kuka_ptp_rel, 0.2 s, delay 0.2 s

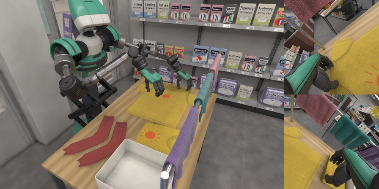R joints 83 39 -51 96 49 -90 42, 628 -171 204, 0 0 -100, 100 0 0, 45, tips 15 17 124, 21 77 126, 4 77 125, -12 78 122, -28 79 109. L joints 71 37 -57 77 43 -65 34, 690 217 30, -1 0 -100, -100 0 1, 45, tips 15 -17 124, 21 -77 126, 4 -77 125, -12 -78 122, -28 -80 109. Torso joints 172. Base. Camera 919 -850 666, -39 74 -55, 89 46 -2

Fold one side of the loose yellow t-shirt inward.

R: PTP_REL {A1 -2.08, A2 -1.60, A3 -1.25, A4 -3.35, A5 -2.31, A6 3.89, A7 -0.50}
R: GRIP(44.4)
L: GRIP(45.3)
